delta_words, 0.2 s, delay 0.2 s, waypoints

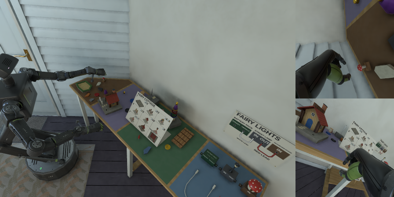R -321 1262 875, 37 88 30, 75 -48 46, 10, tips 15 29 125, 16 64 125, 6 43 74, -10 40 66, -21 40 59. L -425 1187 1554, -8 70 71, -99 0 -11, 21, tips 15 -22 124, 15 -72 125, 6 -43 75, -10 -40 66, -22 -39 60. Base. Camera 2102, 5 70 71, 100 -7 0

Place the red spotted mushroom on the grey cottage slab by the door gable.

R right 0 close 1t500500500i500500500m500500499r500500500l500500500 L left 2 down 44 away 7t500500500i500500500m500500500r500500500l500500500 B500500500
